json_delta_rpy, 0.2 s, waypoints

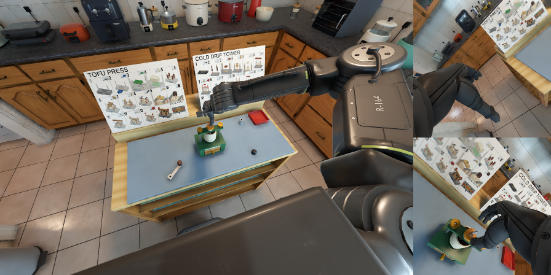R 511 -152 1027, -1 0 -100, 100 3 -1, 42, tips 13 12 105, 20 67 105, 5 67 106, -8 33 56, -18 33 50. L 325 488 1186, 0 0 -100, -100 0 0, 81, tips 13 10 103, 18 -89 104, 3 -89 105, -11 -90 102, -24 -88 86. Base. Head -17 54. Camera 122 -21 1464, 56 -17 -81, -29 -96 0

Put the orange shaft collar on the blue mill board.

{"right": {"position": {"x": 4.5, "y": -8.5, "z": -0.4}, "rotation": {"roll": -0.3, "pitch": -0.1, "yaw": -0.8}, "grip": 0.53, "thumb": {"thumb_x": -0.3, "thumb_y": -0.5, "thumb_z": -0.1}, "index": {"index_x": 0.0, "index_y": -0.1, "index_z": 0.0}, "middle": {"middle_x": 0.0, "middle_y": 0.9, "middle_z": -0.6}, "little": {"little_x": 0.2, "little_y": 0.0, "little_z": 0.1}}, "left": {"position": {"x": 0.2, "y": 0.1, "z": -0.2}}, "base": {"forward": 0.1, "left": 0.0, "turn_left": 0.0}}
